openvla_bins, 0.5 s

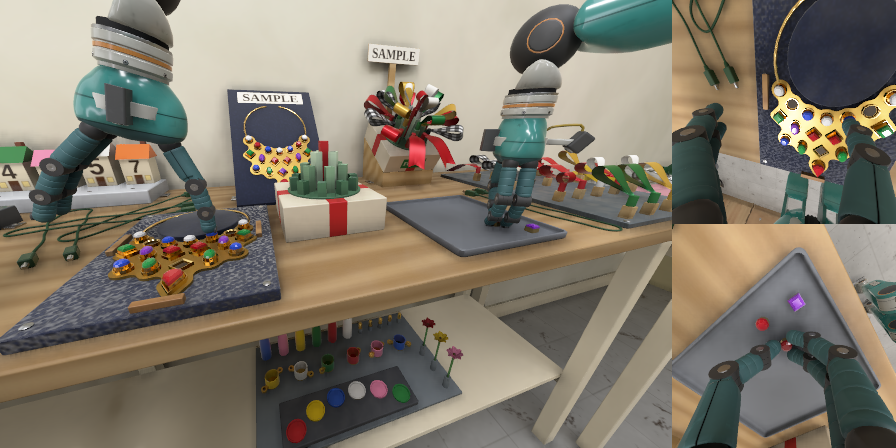R 266 -14 394, 0 92 39, -29 37 -88, 6, tips 0 -12 146, 12 11 147, -12 11 147. L -232 -11 279, -24 92 31, 92 12 36, 126, tips 0 75 145, 12 -74 147, -12 -74 147. Base. Head -16 23. Camera 1009, 0 -92 -38

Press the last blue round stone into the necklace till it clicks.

128 128 128 128 128 128 0 128 128 127 128 128 128 128 128 128 128 130 129 128 128 128 255 128 128 128 128 128 128 128 128 128 128 128 128 128 128
